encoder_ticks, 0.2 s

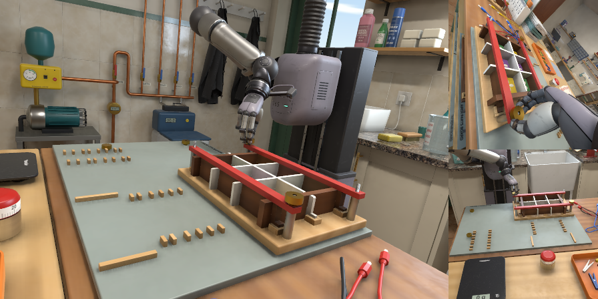R joints 122 17 70 136 65 61 -83, 321 104 100, -1 -1 -100, 84 54 -1, 18, tips 12 25 104, 21 57 105, 5 55 105, -8 34 54. Torso joints 755. Base. Camera 807 693 261, -55 -79 -25, -83 54 12
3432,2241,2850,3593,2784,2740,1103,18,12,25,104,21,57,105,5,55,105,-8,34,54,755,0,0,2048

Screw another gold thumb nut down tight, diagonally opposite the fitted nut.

3441,2115,2886,3534,2895,2940,1403,2,15,47,96,18,43,101,5,43,100,-8,34,53,755,0,0,2048
